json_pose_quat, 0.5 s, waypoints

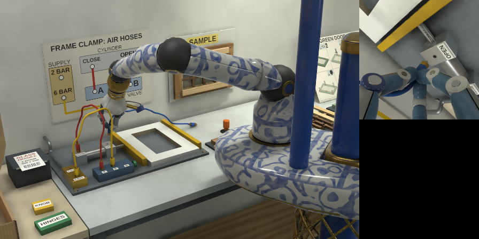R 643 73 921, 38 -18 -91, 15 98 -13, 1, tips 0 -11 146, 3 2 145, -9 6 146. Base. Camera -359 1292 1587, 47 -80 -38, -87 -50 -2
{"arm": {"position": [0.643, 0.073, 0.921], "rotation": [0.198, 0.060, 0.975, -0.079], "gripper": 0.001, "thumb": [0.000, -0.011, 0.146], "index": [0.003, 0.002, 0.145], "middle": [-0.009, 0.006, 0.146]}, "base": [0.000, 0.000, 0.000]}

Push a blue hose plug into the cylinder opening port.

{"arm": {"position": [0.648, 0.091, 0.918], "rotation": [0.190, 0.026, 0.974, -0.121], "gripper": 0.000, "thumb": [0.000, -0.005, 0.143], "index": [-0.001, -0.001, 0.142], "middle": [-0.002, 0.001, 0.142]}}
